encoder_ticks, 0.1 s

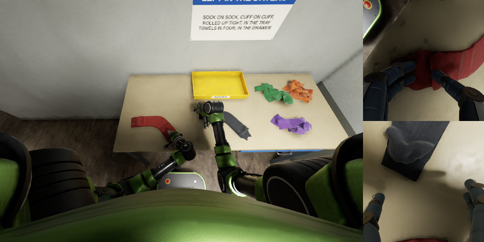R joints -8 1 103 16 -67 156, 523 -131 877, 0 0 -100, -86 -51 0, 126, tips 0 -75 145, 12 74 147, -12 74 147. L joints -55 -11 102 -65 -92 -91, 386 63 852, 34 25 -91, 73 54 42, 25, tips 0 22 145, 12 -21 146, -12 -21 146. Torso joints 688. Base. Head 0 63. Camera 96 0 1674, 45 0 -89, 0 -100 0
1957,2058,3220,2229,1288,3819,126,0,-75,145,12,74,147,-12,74,147,1424,1922,3213,1310,1005,1018,25,0,22,145,12,-21,146,-12,-21,146,688,0,0,2048,2048,2765

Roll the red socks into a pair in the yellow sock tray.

1957,2058,3220,2229,1288,3819,126,0,-75,146,12,74,147,-12,74,146,1403,1923,3200,1291,990,1037,12,0,19,144,12,-18,145,-12,-18,145,688,0,0,2048,2049,2764
